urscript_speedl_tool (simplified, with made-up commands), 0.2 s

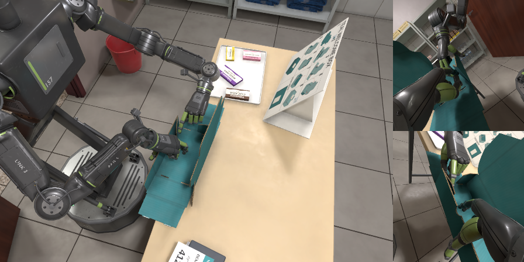R -102 938 520, -7 100 -5, 94 8 33, 96, tips 14 -16 120, 24 106 124, 6 106 124, -10 40 66, -21 39 60. L -25 947 659, -15 93 -35, 38 38 85, 0, tips 33 -78 94, 28 -111 121, 5 -40 64, -10 -37 59, -22 -37 54. Base. Camera 1759, 0 83 55, 100 0 0

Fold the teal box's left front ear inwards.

right: speedl(in_tool([0.000, 0.000, 0.000, 0.00, 0.00, 0.00]), a=5)
right: rq_move(1)
right: set_thumb([0.000, 0.000, 0.000])
right: set_index([0.000, 0.000, 0.000])
right: set_middle([0.000, 0.000, 0.000])
right: set_ring([0.000, 0.000, 0.000])
right: set_little([0.000, 0.000, 0.000])
left: speedl(in_tool([-0.049, 0.061, -0.027, 0.00, -0.08, -0.20]), a=5)
left: rq_move(255)
left: set_thumb([0.000, 0.000, 0.000])
left: set_index([0.000, 0.000, 0.000])
left: set_middle([0.000, 0.000, 0.000])
left: set_ring([0.000, 0.000, 0.000])
left: set_little([0.000, 0.000, 0.000])
set_base([0.000, 0.000, 0.00])
